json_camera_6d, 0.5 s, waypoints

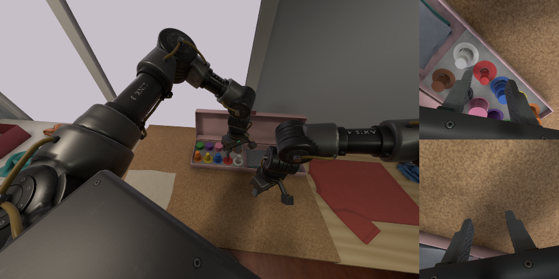R 199 198 543, 0 68 74, -90 32 -30, 45. L 109 65 670, 0 68 73, -90 32 -30, 47. Base. Head 30 47. Camera 1463, 0 -68 -73
{"right": {"position": [0.199, 0.198, 0.543], "rotation": [0.437, 0.662, -0.610, -0.900, 0.321, -0.296], "gripper": 0.045}, "left": {"position": [0.109, 0.065, 0.670], "rotation": [0.435, 0.658, -0.615, -0.900, 0.316, -0.299], "gripper": 0.047}, "base": [0.000, 0.000, 0.000], "head": [0.524, 0.819]}

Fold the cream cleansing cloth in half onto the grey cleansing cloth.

{"right": {"position": [0.197, 0.197, 0.544], "rotation": [0.437, 0.661, -0.610, -0.900, 0.322, -0.296], "gripper": 0.045}, "left": {"position": [0.107, 0.064, 0.670], "rotation": [0.435, 0.657, -0.615, -0.900, 0.317, -0.298], "gripper": 0.047}, "base": [0.000, 0.000, 0.223], "head": [0.524, 0.821]}
